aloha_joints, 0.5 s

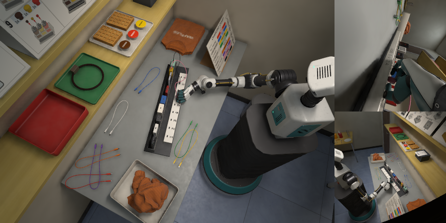R joints 1 33 100 72 -31 -112, 553 -336 50, 89 -21 -41, 26 96 7, 15, tips 18 26 106, 18 68 108, 6 44 72, -10 41 63, -22 40 57. Torso joints 366. Base. Camera 687 436 1352, -5 -45 -89, -100 6 2
[0.016, 0.575, 1.748, 1.260, -0.548, -1.962, 0.15, 0.018, 0.026, 0.106, 0.018, 0.068, 0.108, 0.006, 0.044, 0.072, -0.010, 0.041, 0.063, -0.022, 0.040, 0.057, 0.366, 0.000, 0.000, 0.000]

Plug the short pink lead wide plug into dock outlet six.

[0.079, 0.563, 1.789, 1.048, -0.745, -1.685, 0.15, 0.018, 0.026, 0.106, 0.018, 0.067, 0.107, 0.006, 0.043, 0.074, -0.010, 0.041, 0.066, -0.021, 0.039, 0.059, 0.366, 0.000, 0.000, 0.000]
